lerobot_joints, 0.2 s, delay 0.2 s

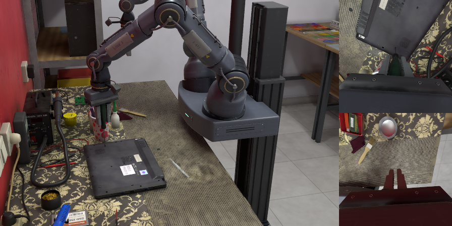R joints 0 3 -23 112 -20 59 -13, 341 -378 233, 0 0 -100, 0 -100 0, 8. L joints -9 45 5 90 -29 54 148, 509 113 128, 0 0 -100, 90 44 0, 26. Torso joints 498. Base. Camera 588 1452 747, -22 -89 -41, -97 23 1
{"right_j1.pos": -0.2, "right_j2.pos": 3.0, "right_j3.pos": -22.8, "right_j4.pos": 111.5, "right_j5.pos": -20.0, "right_j6.pos": 59.4, "right_j7.pos": -13.4, "right_grip.pos": 7, "left_j1.pos": -9.5, "left_j2.pos": 44.7, "left_j3.pos": 4.7, "left_j4.pos": 90.3, "left_j5.pos": -28.9, "left_j6.pos": 53.6, "left_j7.pos": 148.3, "left_grip.pos": 24, "t1.pos": 498.2, "forward.pos": 0.0, "left.pos": 0.0, "turn_left.pos": 0.0}

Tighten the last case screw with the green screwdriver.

{"right_j1.pos": -0.2, "right_j2.pos": 3.1, "right_j3.pos": -22.8, "right_j4.pos": 111.4, "right_j5.pos": -20.0, "right_j6.pos": 59.4, "right_j7.pos": -13.4, "right_grip.pos": 8, "left_j1.pos": -7.1, "left_j2.pos": 45.4, "left_j3.pos": 7.9, "left_j4.pos": 90.3, "left_j5.pos": -31.8, "left_j6.pos": 53.9, "left_j7.pos": 133.5, "left_grip.pos": 0, "t1.pos": 498.0, "forward.pos": -0.1, "left.pos": 0.0, "turn_left.pos": 0.0}
